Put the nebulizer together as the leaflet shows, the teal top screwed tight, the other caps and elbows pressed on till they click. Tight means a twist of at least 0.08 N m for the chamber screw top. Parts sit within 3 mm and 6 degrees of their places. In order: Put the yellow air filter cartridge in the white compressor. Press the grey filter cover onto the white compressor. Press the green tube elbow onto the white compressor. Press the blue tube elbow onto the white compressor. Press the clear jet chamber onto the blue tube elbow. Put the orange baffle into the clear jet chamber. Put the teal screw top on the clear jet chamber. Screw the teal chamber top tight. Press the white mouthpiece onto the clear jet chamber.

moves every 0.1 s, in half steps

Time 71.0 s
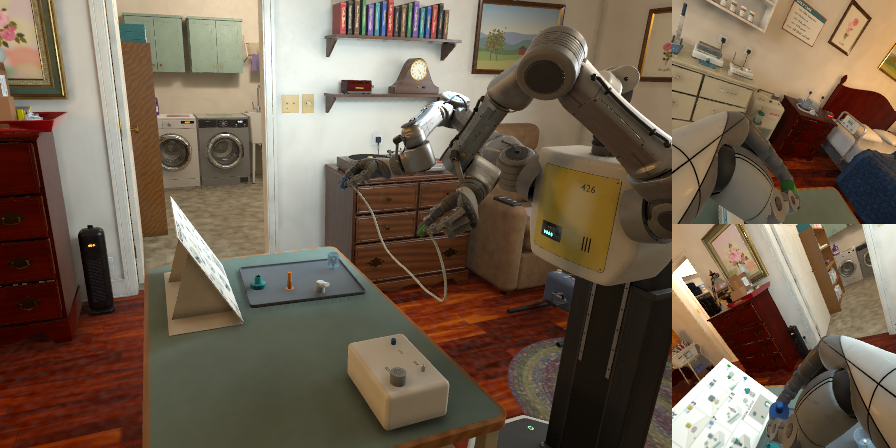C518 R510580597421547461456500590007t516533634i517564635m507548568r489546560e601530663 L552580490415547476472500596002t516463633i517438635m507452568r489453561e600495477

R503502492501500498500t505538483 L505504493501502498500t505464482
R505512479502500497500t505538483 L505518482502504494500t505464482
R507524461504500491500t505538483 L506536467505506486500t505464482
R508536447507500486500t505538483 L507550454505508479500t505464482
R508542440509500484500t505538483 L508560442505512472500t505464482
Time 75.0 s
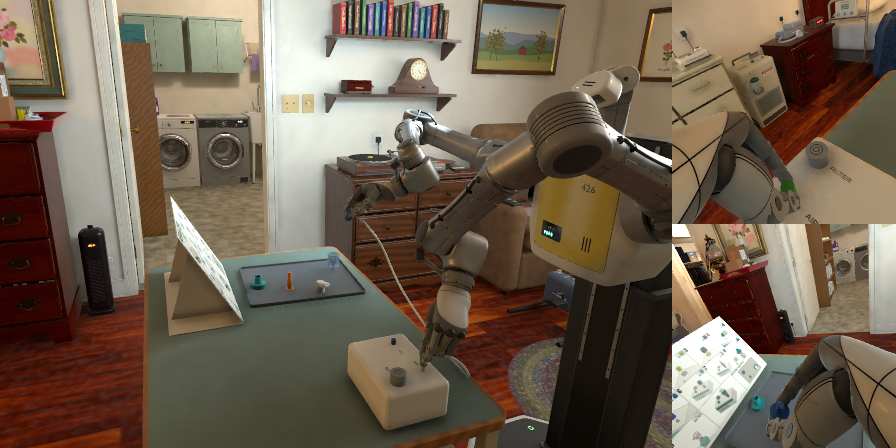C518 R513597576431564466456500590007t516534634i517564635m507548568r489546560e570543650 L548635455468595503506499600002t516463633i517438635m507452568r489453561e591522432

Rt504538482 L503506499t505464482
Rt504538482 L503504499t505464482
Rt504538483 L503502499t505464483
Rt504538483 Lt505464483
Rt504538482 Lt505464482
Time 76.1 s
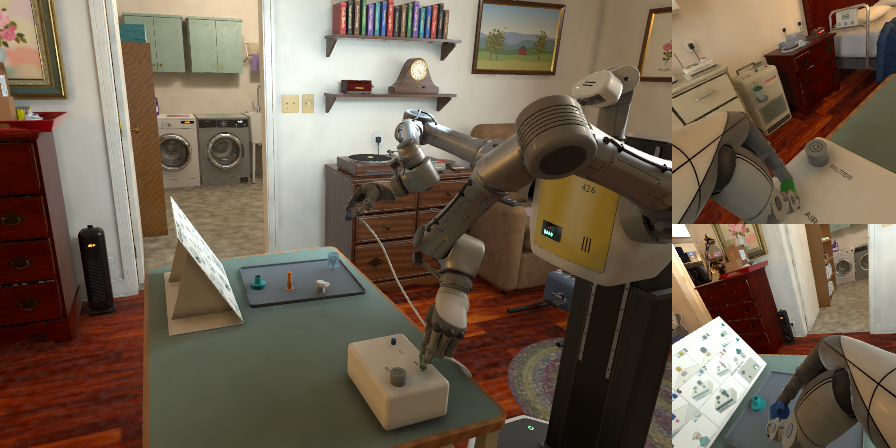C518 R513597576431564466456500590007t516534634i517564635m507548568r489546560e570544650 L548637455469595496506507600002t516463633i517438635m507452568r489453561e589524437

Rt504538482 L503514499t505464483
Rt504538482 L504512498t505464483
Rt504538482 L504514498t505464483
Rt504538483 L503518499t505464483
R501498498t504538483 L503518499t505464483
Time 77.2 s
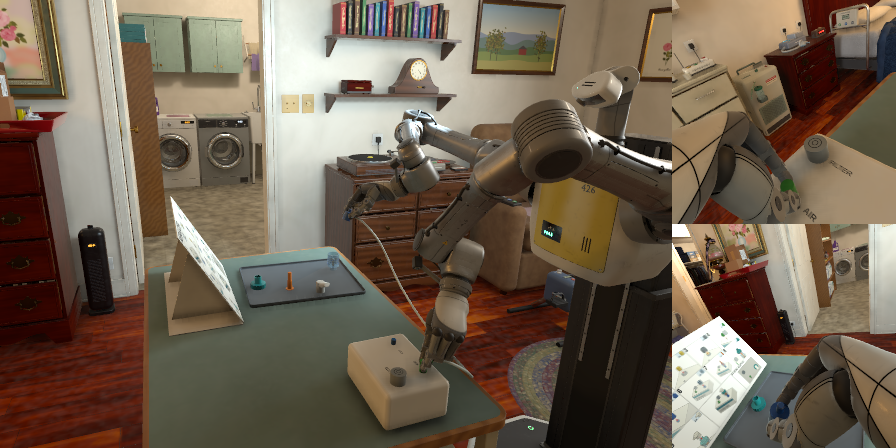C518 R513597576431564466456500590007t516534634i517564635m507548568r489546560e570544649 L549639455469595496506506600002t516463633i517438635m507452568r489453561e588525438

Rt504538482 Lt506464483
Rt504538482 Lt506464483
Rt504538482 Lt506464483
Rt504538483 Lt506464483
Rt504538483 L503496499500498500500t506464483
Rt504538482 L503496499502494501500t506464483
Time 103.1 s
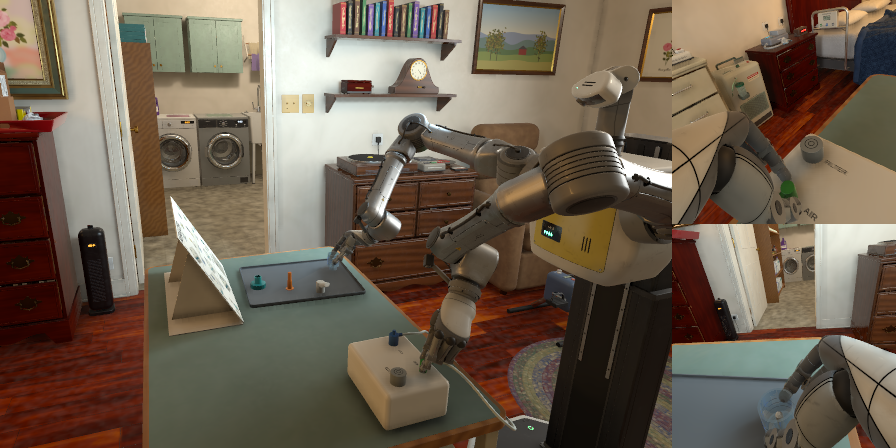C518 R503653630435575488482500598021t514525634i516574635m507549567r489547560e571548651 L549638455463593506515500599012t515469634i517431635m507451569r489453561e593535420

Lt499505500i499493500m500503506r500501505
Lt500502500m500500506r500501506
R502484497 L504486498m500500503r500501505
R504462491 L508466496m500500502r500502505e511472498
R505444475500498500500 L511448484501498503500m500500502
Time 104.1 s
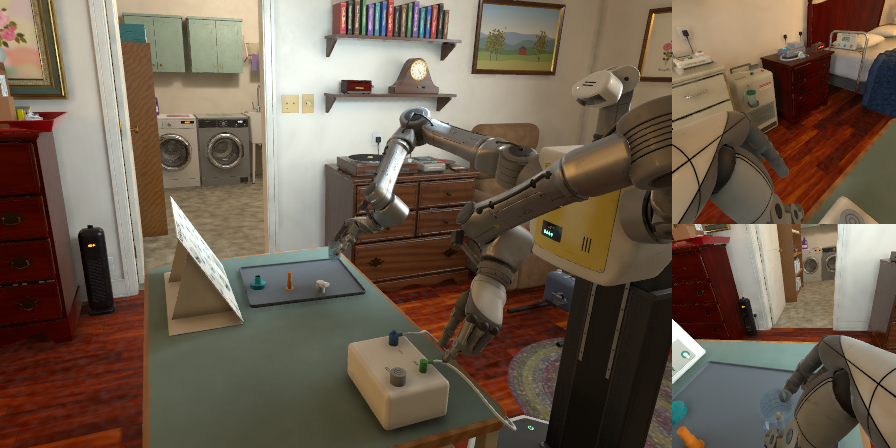C518 R503635604438576480469500595021t514525634i516574635m507549567r489547560e570543650 L554618434448586503505499600020t514475634i516424635m507453580r489457571e611521405

R502472370500474500500e443498446 L533458386499482526500e589484438
R505476370500474500500 L539458388499480529500e594492438
R511476369499474502500 L545460390498480530500e599498442
R517476370499472502500 L551460392497480529500
R526478372500472500500 L557462396495480528500
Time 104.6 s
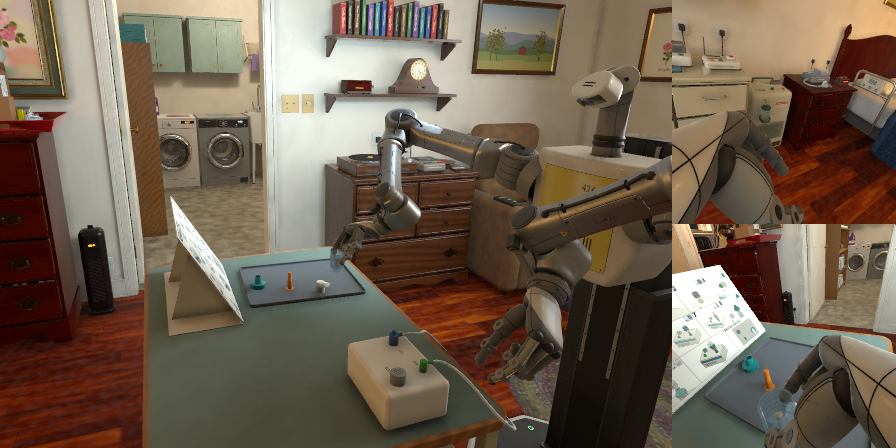C518 R506629569445576466447500585021t514525634i516574635m507549567r489547560e555543634 L564606404428569492488499599022t514476634i516423635m507452580r489457571e638519389

R532478374500472500500 L561460398495480528500
R539478376498472499500e453498424 L562462404495482525500e610512467
R547478379498472499500e457494419 L559464412494484523500e606512476
R552476383500472500500e460496414 L554468426495486518500e596518484
R560478386500472500500e464500412 L550472435495488514500e590522489
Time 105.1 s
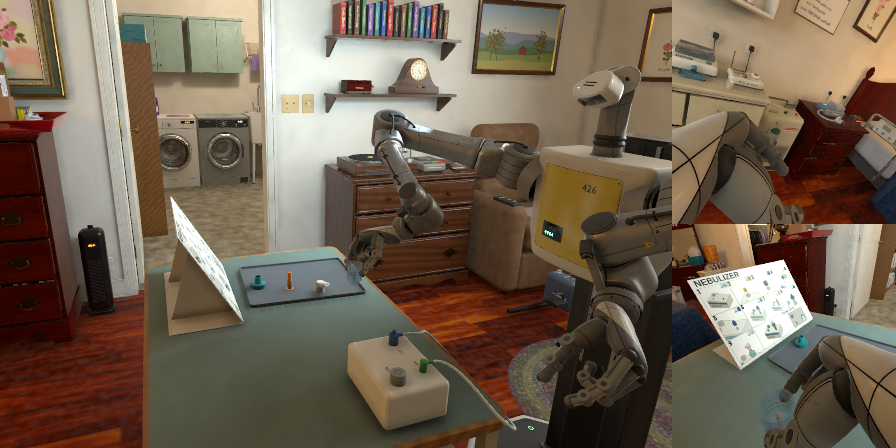C518 R518623535455576453427500569021t514525634i516574635m507549567r489547560e543543613 L579597380418553479474499597022t514476634i516423635m507452580r489457571e669523380

R563480388498474499500e467500407 L541476448496492509500e581522493
R566480390498476499500e472500400 L534480458e573526497
R565482392499476502500e477502396 L524484468e557522498
R563484398500478500500e483504398 L516488480499500502500
R554488408498482499500e491504404 L510492490
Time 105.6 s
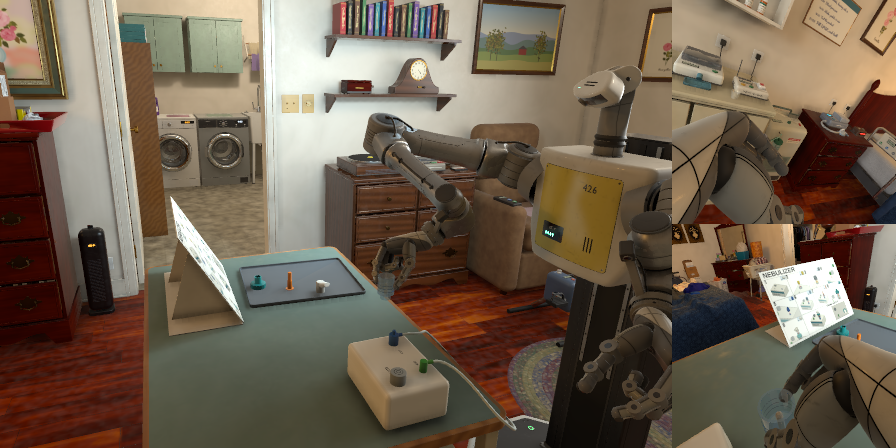C518 R535618506466576445415500552021t514525634i516574635m507549567r489547560e536543586 L585593370417550476472500596022t514476634i516423635m507452580r489457571e688528379

R544494419498488499500
R532498432498492499500
R522504444
R512508462
R502510480
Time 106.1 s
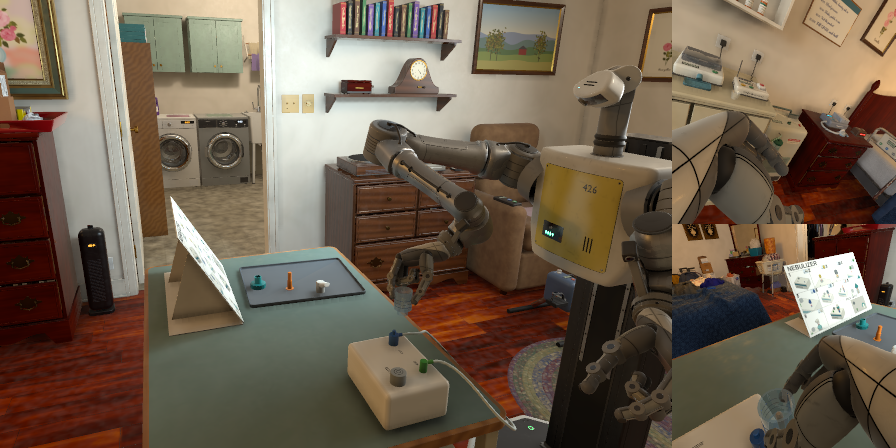C518 R541620490469576443412501548021t514525634i516574635m507549567r489547560e536545568 L585593370417550476472500596022t514476634i516423635m507452580r489457571e689529379

R498506492499500502500
R498502499
hold
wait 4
R501498506 L501496506
hold
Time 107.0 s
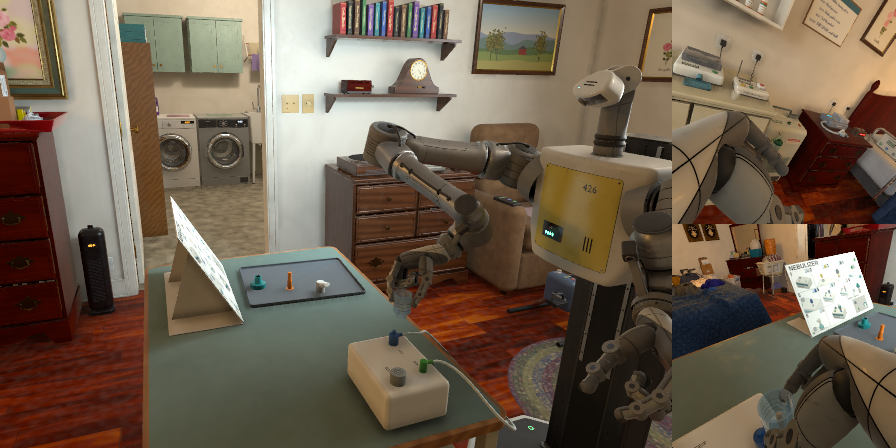C518 R541620489469576443412500548021t514525634i516574635m507549567r489547560e536546566 L585593370417550476472500596022t514476634i516423635m507452580r489457571e689529379

hold
hold
R500500500t505532489 L501498503
R494500488t505532489
R485500475498500499500t505532489
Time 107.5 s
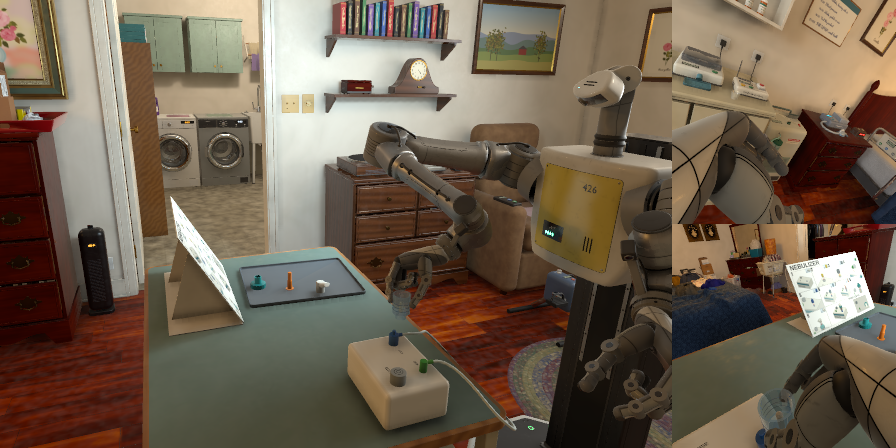C518 R540621488469576443412500548020t514525634i516574635m507549567r489547560e536547566 L585592371417550476472500596022t514476634i516423635m507452580r489457571e689528379

R481502467497500498500t505532490
R481506467t505531490
R488512479t505531490
R494514491t505532490
R498508499497500501500t505532490
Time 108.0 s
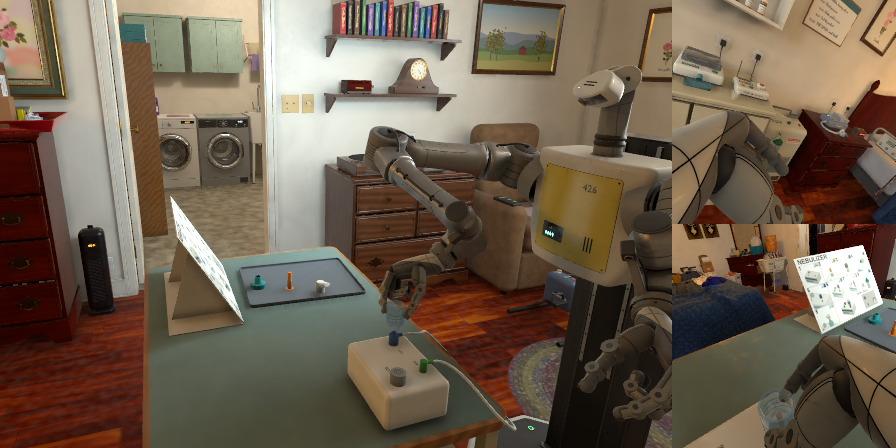C518 R536623481470576442412502548020t514525634i516574635m507549567r489547560e536549563 L585593371417550476472500596022t514476634i516423635m507452580r489457571e689528379

Rt505532490
R502498504t505532490
Rt505532490
Rt505532490
R502500501502500501500t504532490
R503502502501500503500t504532490
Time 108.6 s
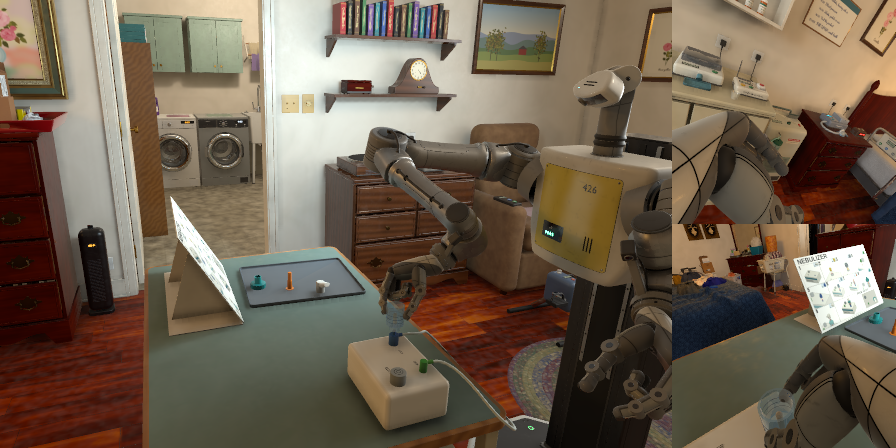C518 R536624481469575442412501548020t514525634i516574635m507549567r489547560e536550563 L585592371417550476472500596022t514476634i516423635m507452580r489457571e689528379

R503504502t504532490
Rt504532490
R502500501t504532490
Rt504532490
R503500502t504532490
Rt504532490
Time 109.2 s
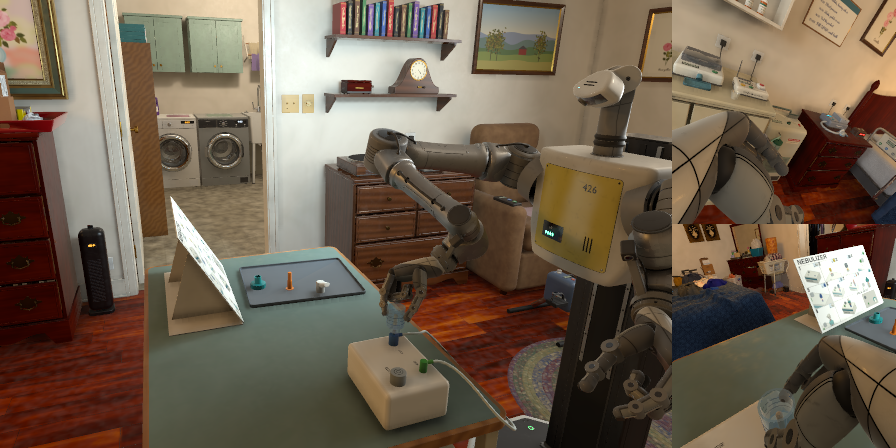C518 R537625481469575442412501548020t514525634i516574635m507549567r489547560e536550562 L585592371417550476472500596022t514476634i516423635m507452580r489457571e689528379

R502500504t504532490
R501500506t504531490
R499500504t504532490
R499500502t504532490
R500500500t504532490
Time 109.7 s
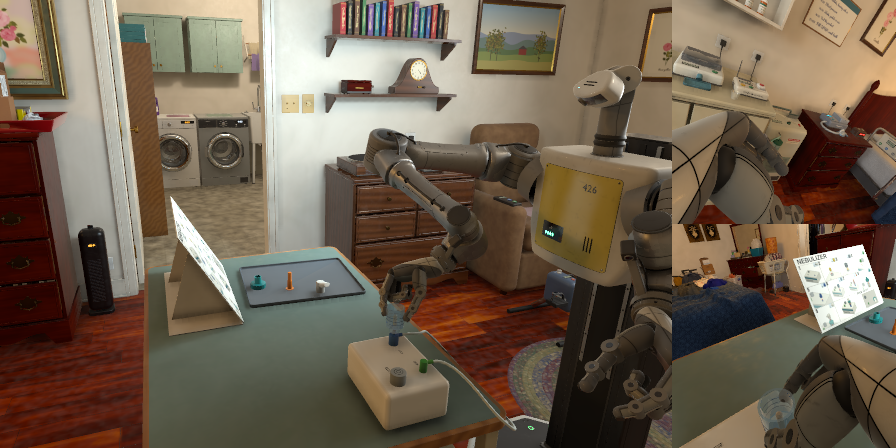C518 R536625481469575442412501548020t514525634i516574635m507549567r489547560e535550562 L585593371417550476472500596022t514476634i516423635m507452580r489457571e689528379

Rt504532490
R502502501t504532490
R503502502t504532490
R502502504t504532490
Rt504531490
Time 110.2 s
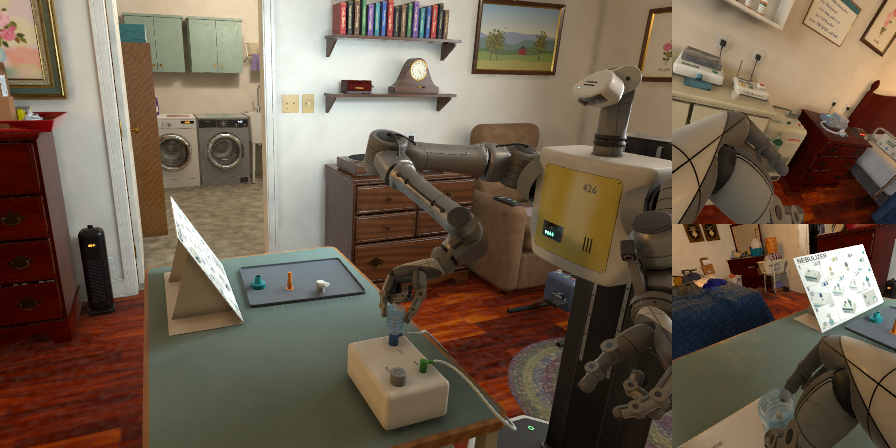C518 R536626481469575442412501548020t514525634i516574635m507549567r489547560e535551562 L585592371417550476472500596022t514476634i516423635m507452580r489457571e689528379

Rt504531490
Rt504532490
Rt504532490
R502502501t504532490
R502508501t503532490
R502510504t503531490
R502508504t503531490
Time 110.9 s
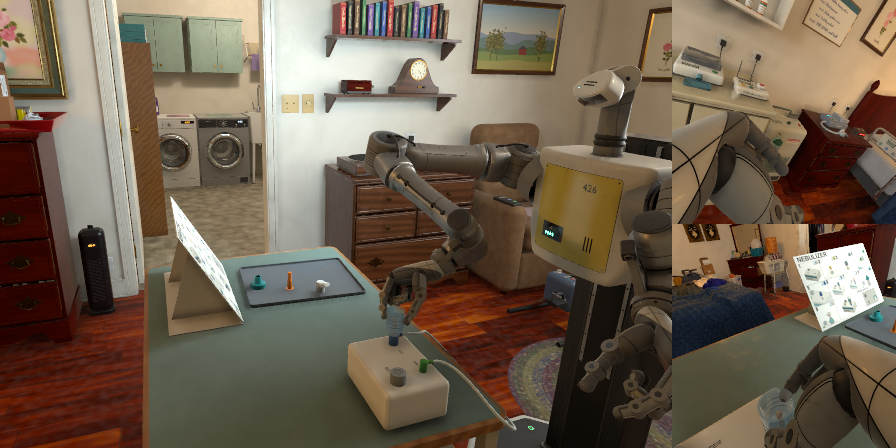C518 R536627481469575442412501548020t514525634i516574635m507549567r489547560e535552562 L585592371417550476472500596022t514476634i516423635m507452580r489457571e689528379

R501512503t503531490
R501516503t503531490
R501518503t503531490
R501520503t503531490i504469488
Rt503531490
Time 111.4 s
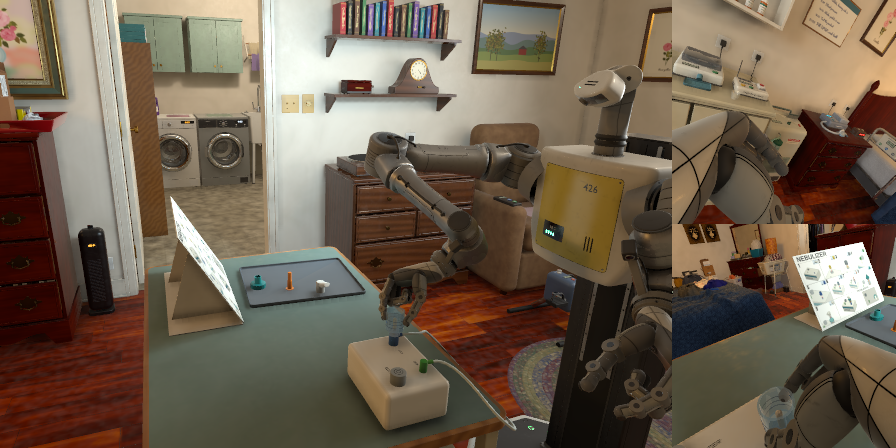C518 R536627481468574441412501548020t514525634i516574635m507549567r489547560e535553562 L585592371417550476472500596022t514476634i516423635m507452580r489457571e688528379

Rt503531490
R502514501t503531490
R502508501t503531490
R503502502t503531490
R503498502t503531490
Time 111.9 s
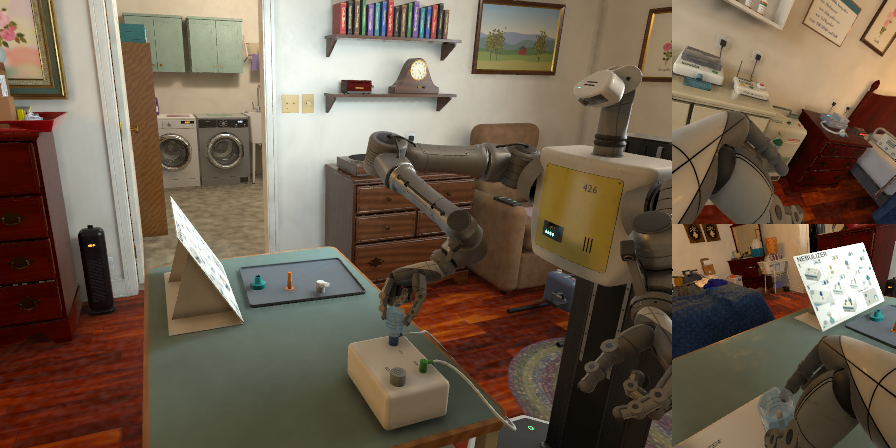C518 R536627481469575441412501548020t514525634i516574635m507549567r489547560e535552562 L585593371417550476472500596022t514476634i516423635m507452580r489457571e688528379

Rt503531490
Rt503531490
R503500502t503531490
Rt503531490
Rt502524494i504476493
R503498502t500508498i501492498
Rt500499500i500501500
R501498503
R501498503t500499500
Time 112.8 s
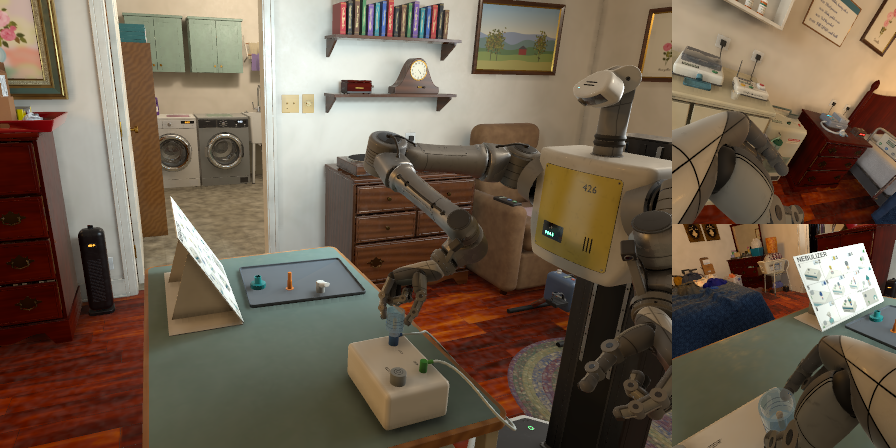C518 R536627481469575442412501548024t514523634i516576635m507549567r489547560e535552562 L585592371417550476472500596022t514476634i516423635m507452580r489457571e689528379

Rt500499500i500499500
Rt500498500i500502500
Rt499494500i500506500m500499504r500499503
Rt499493500i501511500m500498507r500499505
Rt499495500i500508500m500498508r500499506
Ri501503500m500500507r500499506
R502492504m500500506r500499505 L497498508500502500500t500503500i500497500
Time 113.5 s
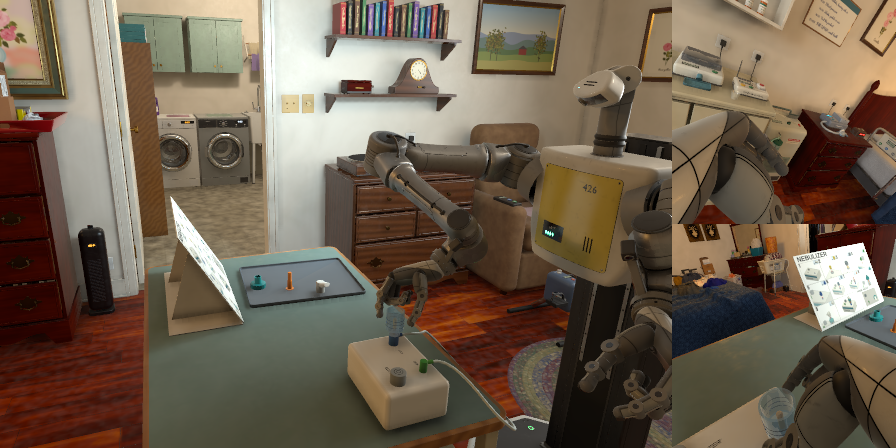C518 R536627481469575442412501548035t513516634i516586635m507546576r489545566e535552562 L585592371417550476472500596022t514476634i516423635m507452580r489457571e689528379

R503474509i500499500r500498505 L484504520499506502500t499506500i500494500
R500456522r500499503 L469508534499514502500t499509500i500491500
R490452546500502500500 L456512550499522504500t499509500i500491500
R477458572500506500500 L444516563499528504500
R464472597500510500500 L435520576499538504500
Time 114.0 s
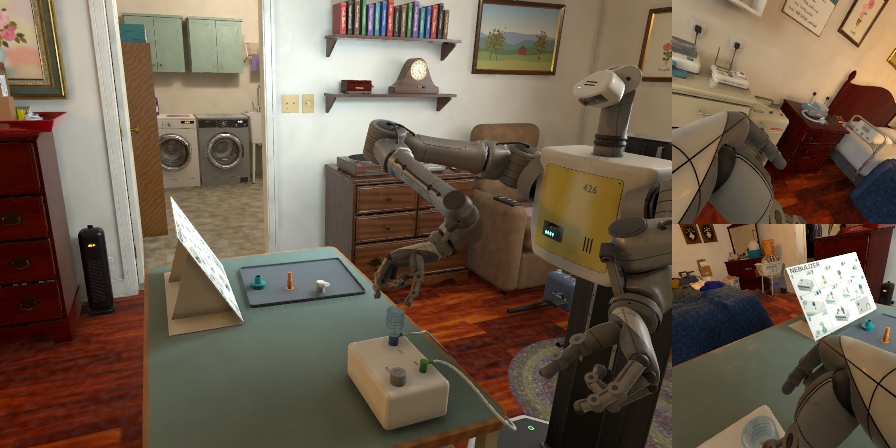C518 R534618490468575442413501550035t513515634i516585635m507546580r489543571e535544572 L576596381413548488487500599038t513486634i516412635m507452580r489457571e678527379

R459484601500510500500t500501500i500497500 L435522579498540506500
R468494578500508500500t501505500i500494500 L456518564501532506500e471530489
R479500551502506501500t501508500i500491500e509490547 L474510545502524504500e508560481
R484500540502506501500t502510500i500490500 L484508533501520503500e528576478
R485500539502506501500t501510500i500495500 L487508530499520504500e523576482
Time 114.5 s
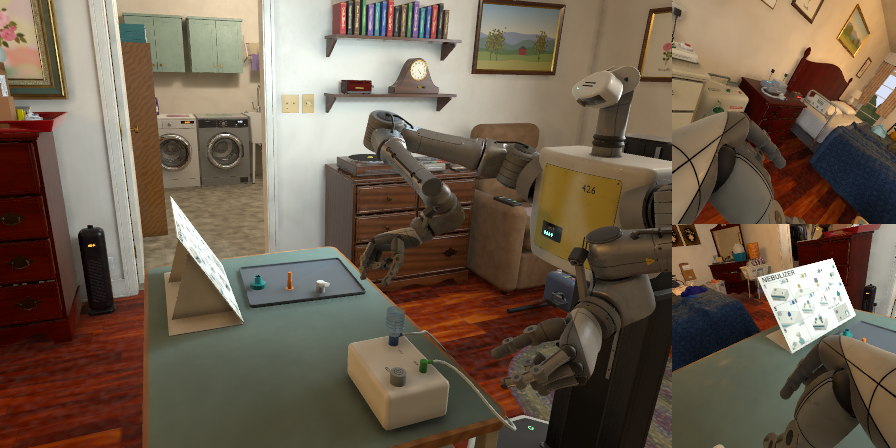C518 R526616509463575445417500556023t514523634i516577636m507546580r489543571e537541591 L564600397412545512514500599039t512487634i516411635m507452580r489457571e673537375

R484500540500506500500t499499500 L484506533499518504500e519572484
R481502545500506500500t500507499i501489498m500501499r500500499 L480506540501520506500e517574485
R476504556500506500500t500501500i500497500m499501501r500500501 L480510550501524506500e512584489
R472506566500508500500t500503500i500497500r500500501 L480512557501528506500e514588490
R471506570500510500500i499504501m500500501r500500501 L479514561501532506500e507586493
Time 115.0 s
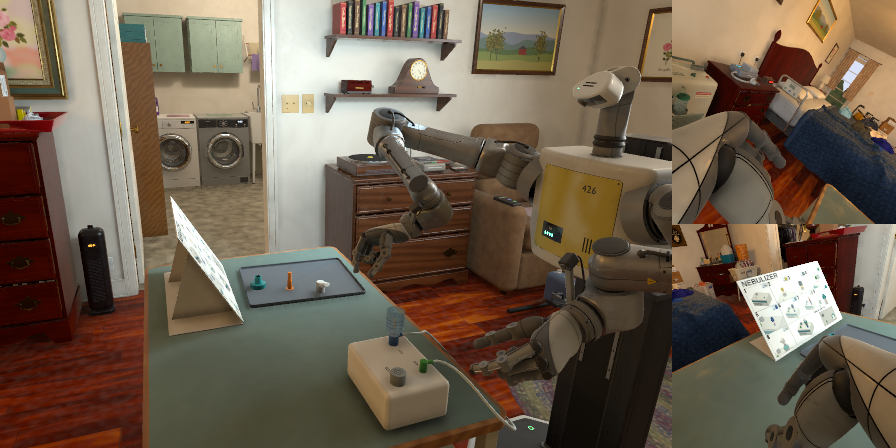C518 R520617522460575447420500560014t515528634i517570635m506547580r489543572e541540605 L558603410415542530533500594039t512487634i516411635m507452580r489457571e677558372

R464506584500512500500t500501500 L480516578503538507500e501586498
R454510602500514500500 L481522601504546508500e489584502
R449512616500516500500 L486524612504548508500e481574504
R447510619502516501500 L493520612503544507500e478576507
R447510619502516501500 L501518600503536507500e480578511
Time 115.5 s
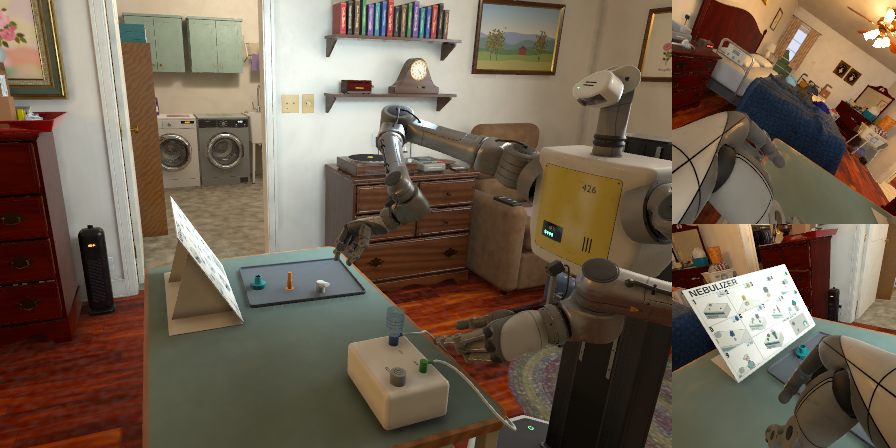C518 R507620549454575453428500570015t515529634i516572636m507547580r489543572e551539627 L554609436430537561566500575039t512487634i516411635m507452580r489457571e674578372

R447510619500516500500 L503518587504530505500e481576514
R448510617500516500500 L504514571502522504500e480564515
R448510617502516501500 L503510558502512501500e481562516
R448512610502514501500 L504506544502506501500e486554517
R450514604500512500500 L504506529e490544515
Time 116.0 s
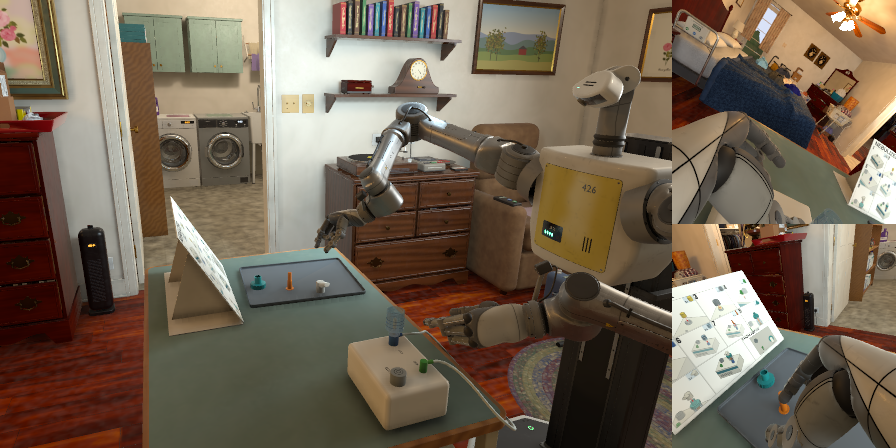C518 R492623580448575460439500579014t515529634i516572636m507547580r489543572e565539644 L555612454440534573577500563039t512487634i516411635m507452580r489457571e670595376

R455518590500510500500 L503502517e493526510
R459520576502508501500
R465522554502506501500
R472526534
R480524515
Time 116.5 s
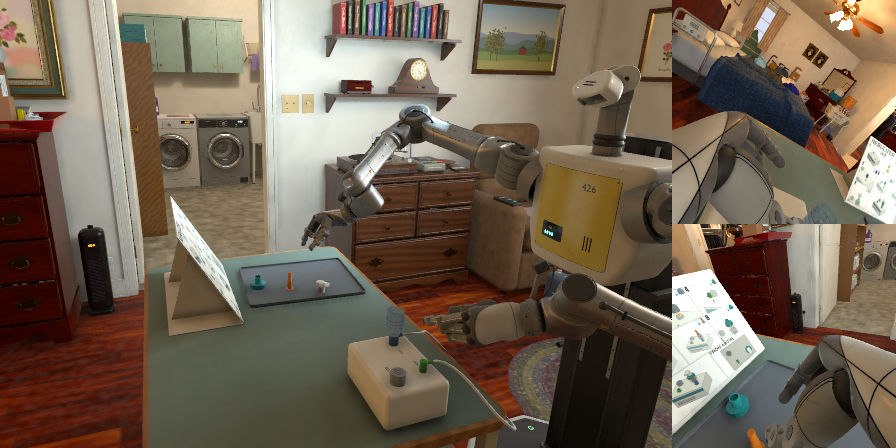C518 R481630598446576463443500582014t515529634i516572636m507547580r489543572e568541648 L555613457441534573578501563039t512487634i516411635m507452580r489457571e669599378

R489520502
R496510495
hold
R503498499
hold
hold
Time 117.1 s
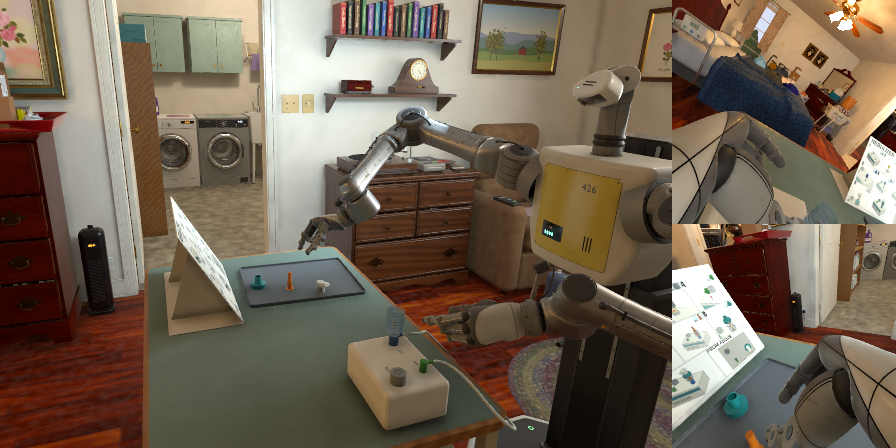C518 R480633598446576463444500583014t515529634i516572636m507547580r489543572e566543646 L555613457441534573578501563039t512487634i516411635m507452580r489457571e669599378

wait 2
R502496497 L502500497
hold
L504500498
hold
R503498499
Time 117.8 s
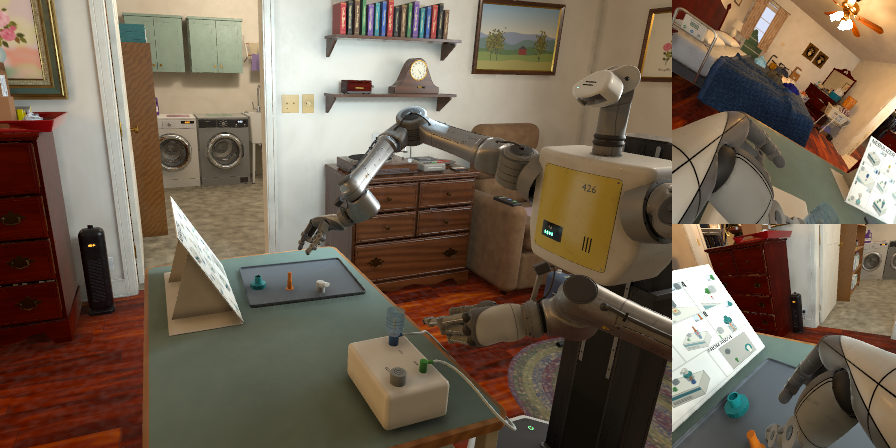C518 R480633598446576463444500583014t515529634i516572636m507547580r489543572e566543646 L556613456441534573578500563039t512487634i516411635m507452580r489457571e670599378

R501502498
R493514493
R485528487
R480538484499500502500
R476542481
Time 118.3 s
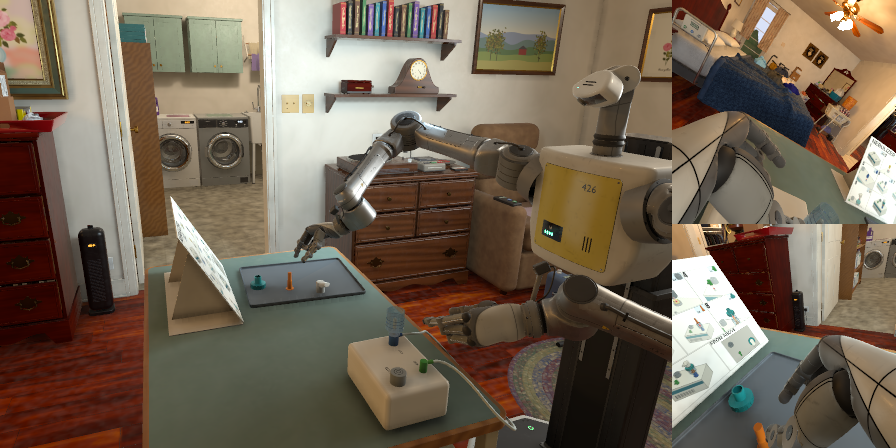C518 R476640595445575463443500583014t515529634i516572636m507547580r489543572e562546643 L555613456441534573578500563039t512487634i516411635m507452580r489457571e670599378

R475542480
R476538481500500500500t500502500i500497500e465524463
R480530484t501505500i501494500
R483522486i501494500
R488516489t501504500i501494500
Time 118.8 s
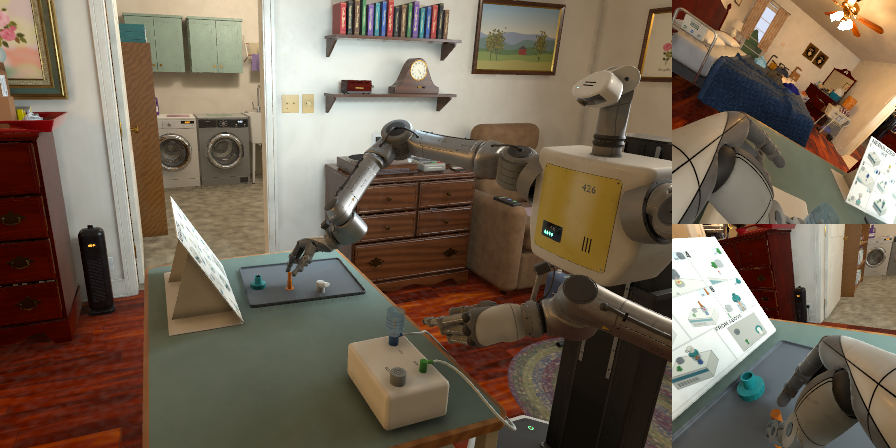C518 R470649591446575463443500582007t516534634i517566636m507547580r489543572e554552635 L555613456441534573578500563039t512487634i516411635m507452580r489457571e670599378

R492510494t500503500i500494500
R498504499t500503500i500494500
Rt501503501i501494500
Rt501504500i501495500
Rt500505498i501493497m500500499r500500499
